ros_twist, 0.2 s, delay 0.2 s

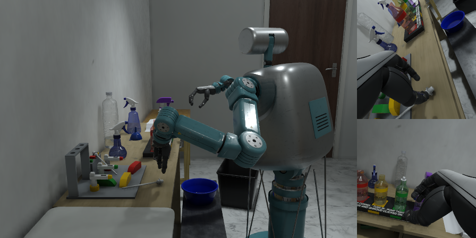R 515 42 950, -4 64 -77, 82 47 34, 32, tips 15 24 124, 21 70 125, 4 71 125. L 222 572 819, 1 2 -100, -90 43 0, 17, tips 15 -24 124, 15 -70 126, 7 -43 74. Base. Camera -570 1292 1225, 68 -70 -21, -72 -70 -2

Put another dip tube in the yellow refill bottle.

right_twist: {linear: {x: 0.000, y: 0.000, z: 0.000}, angular: {x: 0.00, y: 0.00, z: 0.00}}
right_gripper: {position: 0.032}
right_thumb: {thumb_x: 0.000, thumb_y: 0.000, thumb_z: 0.000}
right_index: {index_x: 0.000, index_y: 0.000, index_z: 0.000}
right_middle: {middle_x: 0.000, middle_y: 0.000, middle_z: 0.000}
left_twist: {linear: {x: 0.009, y: -0.004, z: -0.066}, angular: {x: -0.03, y: -0.03, z: 0.09}}
left_gripper: {position: 0.018}
left_thumb: {thumb_x: 0.000, thumb_y: 0.000, thumb_z: 0.000}
left_index: {index_x: 0.000, index_y: 0.000, index_z: 0.000}
left_middle: {middle_x: 0.000, middle_y: 0.000, middle_z: 0.000}
cmd_vel: {linear: {x: 0.000, y: 0.000}, angular: {z: 0.00}}
